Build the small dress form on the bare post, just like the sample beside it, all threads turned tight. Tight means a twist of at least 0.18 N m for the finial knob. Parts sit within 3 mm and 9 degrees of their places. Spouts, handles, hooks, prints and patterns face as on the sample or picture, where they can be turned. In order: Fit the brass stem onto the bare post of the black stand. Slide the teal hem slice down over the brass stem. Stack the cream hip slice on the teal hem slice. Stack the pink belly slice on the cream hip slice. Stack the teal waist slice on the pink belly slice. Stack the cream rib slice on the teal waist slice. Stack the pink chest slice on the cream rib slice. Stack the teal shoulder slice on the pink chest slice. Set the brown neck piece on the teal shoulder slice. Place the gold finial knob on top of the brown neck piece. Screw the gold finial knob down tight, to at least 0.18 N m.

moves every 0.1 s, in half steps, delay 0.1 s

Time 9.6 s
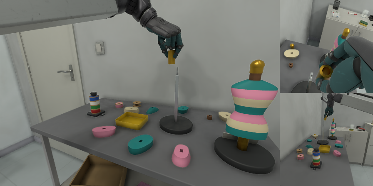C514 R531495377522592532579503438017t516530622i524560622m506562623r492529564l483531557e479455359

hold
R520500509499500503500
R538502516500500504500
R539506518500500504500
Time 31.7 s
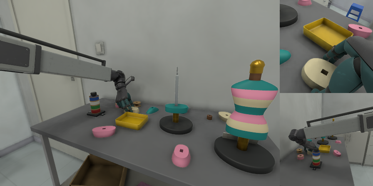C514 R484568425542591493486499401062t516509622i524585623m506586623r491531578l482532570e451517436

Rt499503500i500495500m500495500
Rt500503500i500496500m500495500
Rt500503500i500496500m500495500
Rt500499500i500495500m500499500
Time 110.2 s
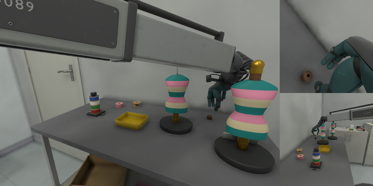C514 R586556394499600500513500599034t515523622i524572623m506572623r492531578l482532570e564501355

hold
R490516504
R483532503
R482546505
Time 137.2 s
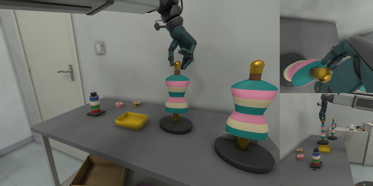C514 R538505381477593470584534541035t515522622i524572623m506572623r492530576l482531568e511451364

R495500508479386511500r500501502l500501502
R493500507487388506500l500501502
R489500502495390503500
R490500499498390501500
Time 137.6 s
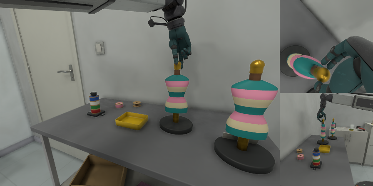C514 R538504382505588453528544585035t515522622i524572623m506572623r492531578l482532570e513451363

R491500496500390500500
R491500496500392500500
R491500494501392502500
R495500492501390502500
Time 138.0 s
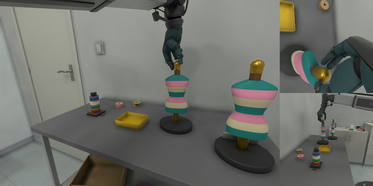C514 R536504382537588471459544580035t515522622i524572623m506572623r492531578l482532570e515451359

R496500490500390500500
R499500491500392500500
R501500490498392501500
R503502489498390501500
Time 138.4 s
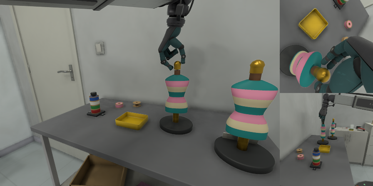C514 R536504381546588506414543528035t515522622i524572623m506572623r492531578l482532570e519450357

R504502491498394501500
R505500492498412501500
R507500496500432500500
R503500498500458500500
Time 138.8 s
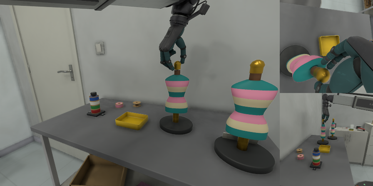C514 R536504380533588534415543470035t515522622i524572623m506572623r492531578l482532570e524450358

R502502499498478501500
R503500501497490499500
hold
R501500502500500500500
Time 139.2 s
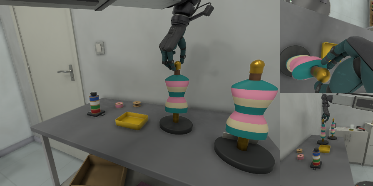C514 R536504380529589536418543461035t515522622i524572623m506572623r492531578l482532570e524450359

hold
Rt500502500m500498500
R501500502500504500500t500505500i500497500m500495500
R499500503500506500500m500495500
R499500503500508500500t500499500m500495500
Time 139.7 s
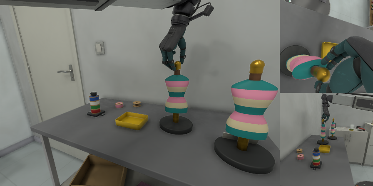C514 R536504380530589536417543463030t515524622i524570623m506568623r492531578l482532570e524450359

R498500501500510500500t500499500i500497500m500495500
R499502503500520500500m500495500
R498502504500536500500i500497500m500495500
R497500507500568500500i500497500m500495500
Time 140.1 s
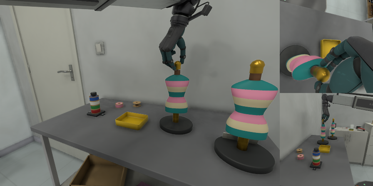C514 R536504380535589531413543476027t515523622i524567623m506563623r492531578l482532570e523451359

R497500511500598500500i500497500m500500499
R500500512500612500500i500497500m500501499
R501500513500616500500i500497500
R503500512500616500500t500505499i499500500m500498500
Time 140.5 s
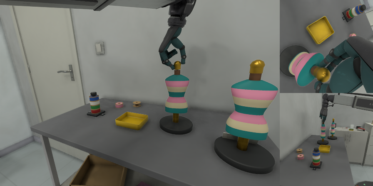C514 R536504381546589497420543542026t515523622i524564623m507564623r492531578l482532570e518451358

R506500513500616500500t501513497i499496499m499493498r500499497l501500498
R509500511502616499500t502520494i499492498m499490496r500499496l501499496
R510502508502616499500t502521493i499490497m499489495r500499496l502499496
R511502507500616500500t502521493i498489497m500488495r500499496l502499496
